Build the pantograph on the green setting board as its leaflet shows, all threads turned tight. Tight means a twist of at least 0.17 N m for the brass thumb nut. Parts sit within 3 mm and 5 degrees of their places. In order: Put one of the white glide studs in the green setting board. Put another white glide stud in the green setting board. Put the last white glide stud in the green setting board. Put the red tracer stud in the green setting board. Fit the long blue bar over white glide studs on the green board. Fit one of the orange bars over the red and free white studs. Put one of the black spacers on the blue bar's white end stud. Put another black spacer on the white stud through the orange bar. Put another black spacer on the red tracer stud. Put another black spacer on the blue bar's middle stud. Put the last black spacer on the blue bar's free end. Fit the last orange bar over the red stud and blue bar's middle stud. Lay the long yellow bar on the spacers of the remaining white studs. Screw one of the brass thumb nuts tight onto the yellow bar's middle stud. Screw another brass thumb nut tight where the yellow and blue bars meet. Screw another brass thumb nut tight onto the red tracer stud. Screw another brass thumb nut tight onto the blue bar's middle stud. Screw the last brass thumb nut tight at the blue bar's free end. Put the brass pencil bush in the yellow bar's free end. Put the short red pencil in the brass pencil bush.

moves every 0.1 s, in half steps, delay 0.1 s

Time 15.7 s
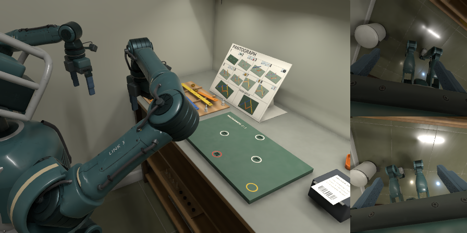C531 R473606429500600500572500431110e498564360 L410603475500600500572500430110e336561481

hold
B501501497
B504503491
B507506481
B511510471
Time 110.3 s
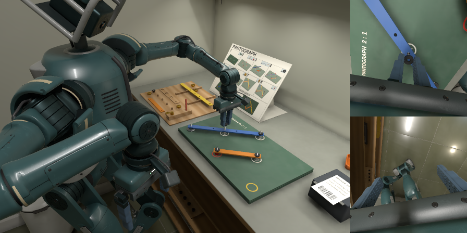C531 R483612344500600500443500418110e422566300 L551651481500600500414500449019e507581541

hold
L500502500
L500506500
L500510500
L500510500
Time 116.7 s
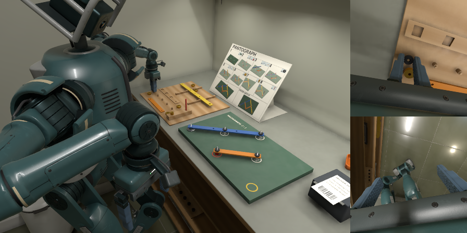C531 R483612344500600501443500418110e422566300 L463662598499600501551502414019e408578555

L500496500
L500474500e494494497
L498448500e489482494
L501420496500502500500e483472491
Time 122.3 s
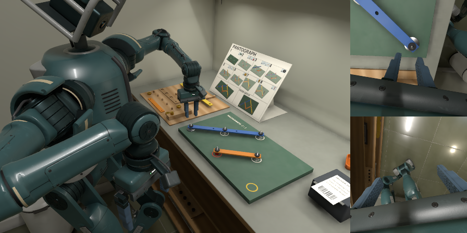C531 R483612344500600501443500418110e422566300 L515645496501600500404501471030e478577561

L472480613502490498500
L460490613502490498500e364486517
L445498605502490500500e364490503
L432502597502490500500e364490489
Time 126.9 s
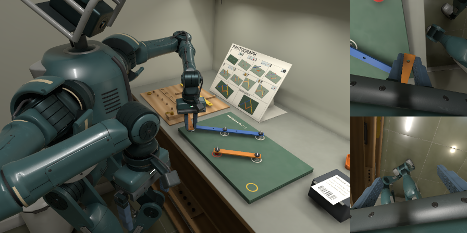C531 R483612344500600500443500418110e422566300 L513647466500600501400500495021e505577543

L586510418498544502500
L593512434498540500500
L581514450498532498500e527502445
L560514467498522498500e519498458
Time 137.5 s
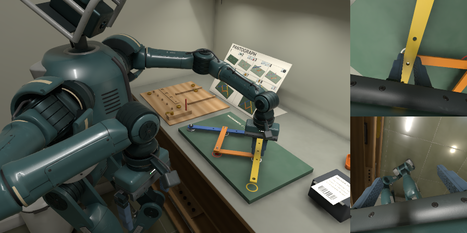C531 R483612344500600501443500418110e422566300 L573655435500600500406500535021e526583492

L500508500
L500508500e501498496
L500510500e501498494
L500506500
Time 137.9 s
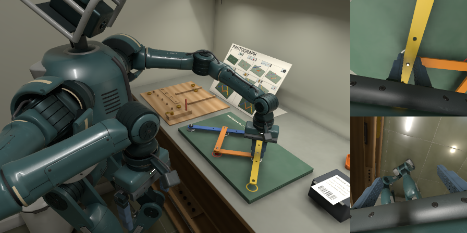C531 R483612344500600501443500418110e422566300 L573658435500600500406500535021e526583491

hold
hold
L500502500500500502511
hold
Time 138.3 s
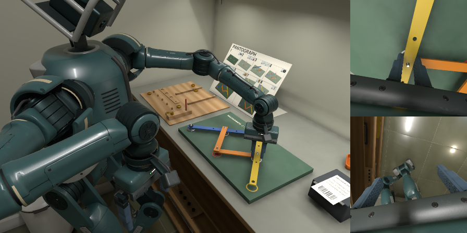C531 R483612344500600501443500418110e422566300 L573658435500600500406500535021e526583491

hold
hold
hold
hold
L500476500
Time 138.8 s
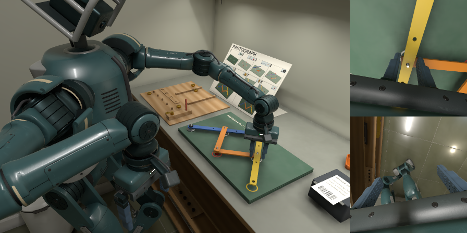C531 R483612344500600501443500418110e422566300 L573658435499600500406499535032e526584491

L495454505500498500503
L473452532500490500500
L446468560500480500500
L429478580500474500500e480472612
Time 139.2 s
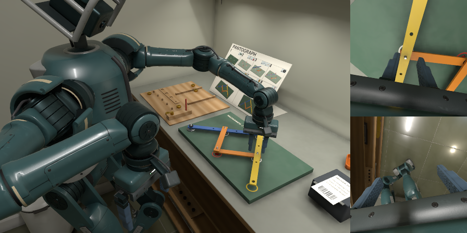C531 R483612344500600501443500418110e422566300 L569650440500600500405500530035e525578503

L417486588502470500500e470476613
L415492592502468502500e460484613
L415494592500468502500e449492607
L415496594500466502500e442496600
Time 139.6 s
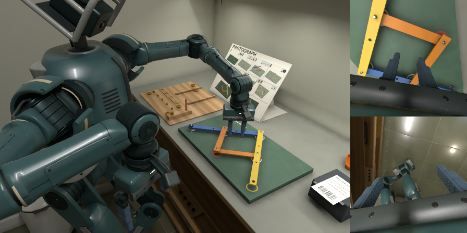C531 R483612344500600501443500418110e422566300 L551647459500600500400500508035e516574528

L417498592502466502500e432496597
L415500594502466502500e423498593
L415500592502468502500e413502590
L417500592500468500500e400504584
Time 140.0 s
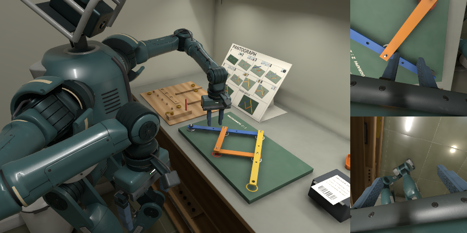C531 R483612344500600501443500418110e422566300 L536646477500600500401500486035e504574543

L417504592500466502500
L415506594502466502500
L418508595502468502500
L430510598500468500500
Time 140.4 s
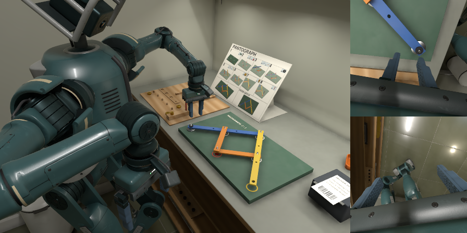C531 R483612344500600501443500418110e422566300 L517646497500600500408501462035e480575560

L437514604500466500500e346506529
L432518599502468502500e348506513
L427522590502472502500e359500496
L428528570500476500500e381492484
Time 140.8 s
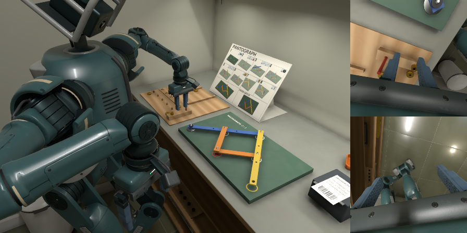C531 R483612344500600501443500418110e422566300 L502649519500600501420501440035e446577567

L436532547500480500500e406488481
L454532523500488500500e449492488
L472528508502494500500e478494497
L488516500e494496501
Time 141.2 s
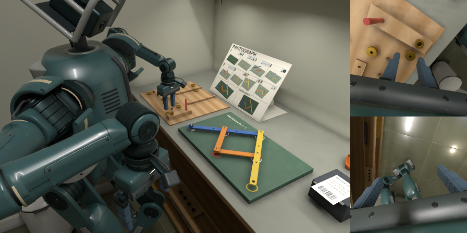C531 R483612344500600501443500418110e422566300 L488656530500600500429500429035e426575563

L496504499e498500500
hold
L500500500
L500504500
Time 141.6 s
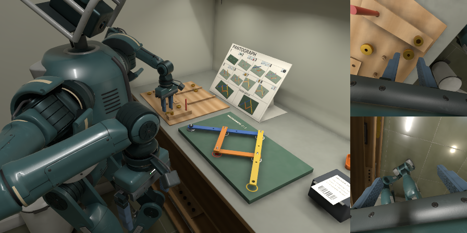C531 R483612344500600501443500418110e422566300 L487658530500600501430501428035e425575563

L500520500
L500536500
L502534500
L502522500
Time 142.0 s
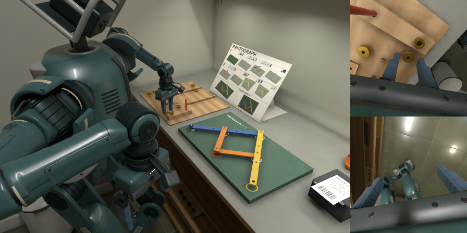C531 R483612344500600501443500418110e422566300 L486662530500600501430501428035e428575564

L500512500
hold
hold
L500500500500500500465
hold
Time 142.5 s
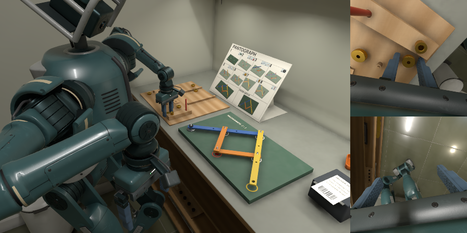C531 R483612344500600501443500418110e422566300 L487665530500600501430501428035e430575565

hold
hold
L500496500
L500474500e483502495
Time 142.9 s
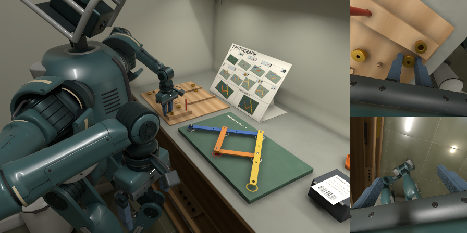C531 R483612344500600501443500418110e422566300 L487665530500600501430501428024e430575565

L502452498500498500500e475500494
L520436491500492500500e492504499
L540430480500484500500e525510506
L564448453500472502500e584514519
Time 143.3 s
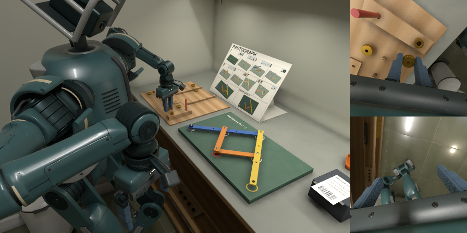C531 R483612344500600501443500418110e422566300 L488656530500600501432501426024e426575564

L580468427500460502500e636510521
L581482409500452500500e659504507
L574486400500448500500
L572490402500448500500
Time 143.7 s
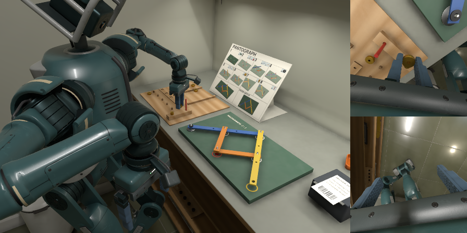C531 R483612344500600500443500418110e422566300 L504647515499600501455501410024e452577567

L576494403498446498500
L582496405498446498500
L583498408500446500500
L583500410500446500500e612486420
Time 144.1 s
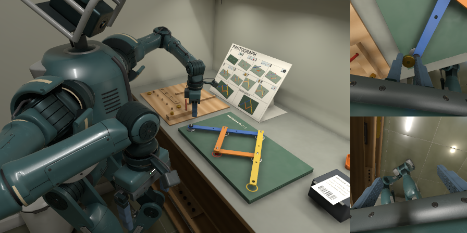C531 R483612344500600500443500418110e422566300 L521646494500600501494501400024e486575558

L585500410498446498500
L587500408498446498500
L585504410498446498500
L587504410498446498500
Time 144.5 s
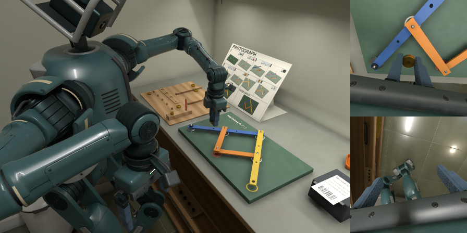C531 R483612344500600500443500418110e422566300 L539646473499600501534501406024e508573539

L587504408500446498500e559502396
L587506408500448498500
L587510412498450498500
L575514423498456498500
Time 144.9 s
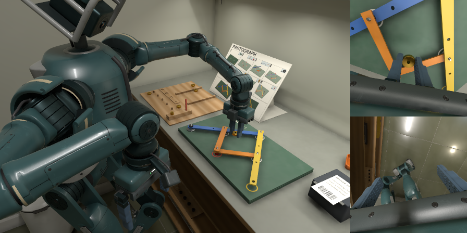C531 R483612344500600500443500418110e422566300 L558647453499600501568501427024e522574516

L565514435498464498500
L547516457500474498500
L528516476500484498500
L514512490
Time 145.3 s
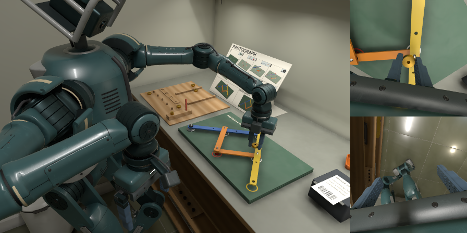C531 R483612344500600500443500418110e422566300 L572650438499600500586501449024e526579496

hold
hold
L502500502
L502500502
